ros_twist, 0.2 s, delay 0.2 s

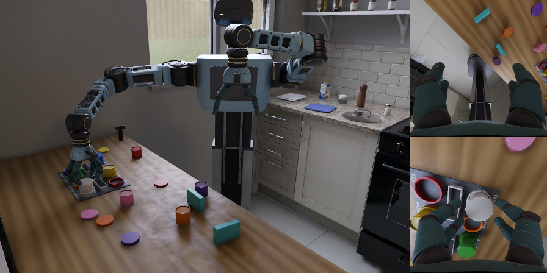R 429 -550 78, 1 -1 -100, 85 -52 2, 58, tips 19 -36 131, 19 38 131, -19 38 131, -19 -36 130. L 485 18 379, 0 0 -100, 0 -100 0, 112, tips 19 66 131, 19 -66 131, -19 -66 131, -19 66 131. Base. Camera 1446 32 648, -93 -11 -35, -11 99 0

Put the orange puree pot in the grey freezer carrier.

right_twist: {linear: {x: 0.079, y: 0.227, z: 0.004}, angular: {x: 0.02, y: 0.01, z: 0.00}}
right_gripper: {position: 0.061}
right_thumb: {thumb_x: 0.000, thumb_y: 0.000, thumb_z: 0.000}
right_index: {index_x: 0.000, index_y: 0.000, index_z: 0.000}
right_middle: {middle_x: 0.000, middle_y: -0.005, middle_z: 0.000}
right_ring: {ring_x: 0.000, ring_y: 0.000, ring_z: 0.000}
left_twist: {linear: {x: 0.002, y: 0.002, z: -0.001}, angular: {x: 0.00, y: 0.00, z: 0.00}}
left_gripper: {position: 0.112}
left_thumb: {thumb_x: 0.000, thumb_y: 0.000, thumb_z: 0.000}
left_index: {index_x: 0.000, index_y: 0.000, index_z: 0.000}
left_middle: {middle_x: 0.000, middle_y: 0.000, middle_z: 0.000}
left_ring: {ring_x: 0.000, ring_y: 0.000, ring_z: 0.000}
cmd_vel: {linear: {x: 0.000, y: 0.000}, angular: {z: 0.00}}
